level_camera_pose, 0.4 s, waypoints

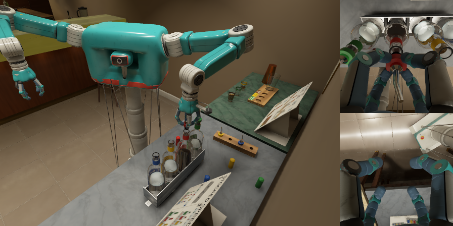R -633 460 765, 1 100 0, 100 -1 -3, 56, tips 0 -35 123, 34 0 123, 0 35 123, -35 0 123. L 81 495 606, 0 100 2, 4 2 -100, 23, tips 0 18 122, 18 0 121, 0 -19 122, -19 0 122. Base. Camera 814, 1 59 81, 100 -2 0
R342615441501600500600499497056t500500500i500500500m500500500r500500500 L520624401500600502504502400023t500500500i500500500m500500500r500500500 B500500500

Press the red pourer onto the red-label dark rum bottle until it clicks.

L520630402500600502504502400008t500479487i471500481m500531479r530500480
